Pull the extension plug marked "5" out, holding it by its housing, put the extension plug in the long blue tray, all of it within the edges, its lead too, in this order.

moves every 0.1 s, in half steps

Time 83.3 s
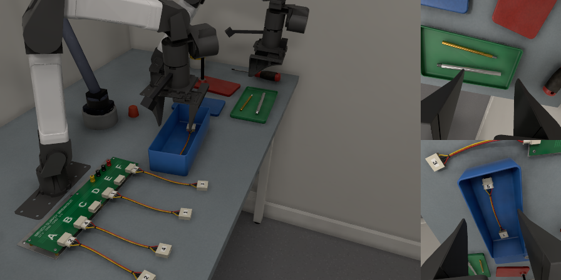C533 R480616441503599513403500526075 L536617532498600500529500596075

hold
hold
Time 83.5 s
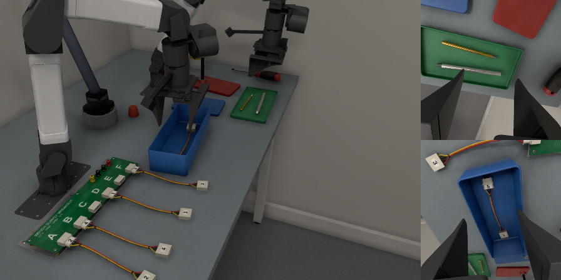C533 R480616441503599513403500526075 L536617532498600500529500596075

hold
hold
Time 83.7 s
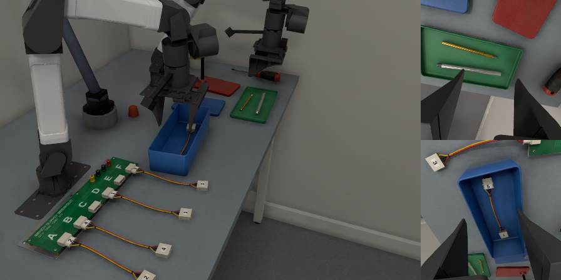C533 R480616441503599513403500526075 L536617532498600500529500596075

done
